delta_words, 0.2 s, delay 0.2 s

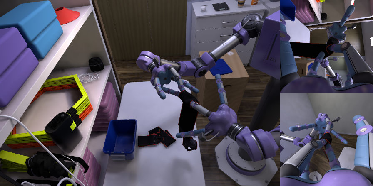R 92 588 578, 53 14 -83, -48 86 -16, 0, tips 0 -11 182, 116 0 177, 0 7 182, -116 0 177. L 142 614 525, -54 14 83, -57 -78 -24, 24, tips 0 22 179, 146 0 157, 0 -22 179, -146 0 158. Camera 1140, -10 69 71, 99 15 0

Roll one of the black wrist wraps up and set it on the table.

R right 0t500515492i500500500m500482491r500500500 L right 0 close 1t500500500i500500500m500501500r499500500
